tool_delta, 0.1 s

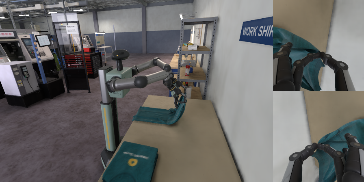R 405 579 1174, 62 76 -20, -72 65 23, 0, tips 0 -12 144, 23 78 145, 0 2 141, -23 78 145. L 473 583 1384, 61 76 -20, 73 -64 -22, 0, tips 0 11 144, 23 -78 145, 0 -1 141, -23 -86 142. Base. Camera 822, -1 36 93, 100 3 0

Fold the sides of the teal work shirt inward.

R500512490500500500500t500529482i500500500m500469477 L499487489500500500500t500472483i500500499m500530479 B516500500
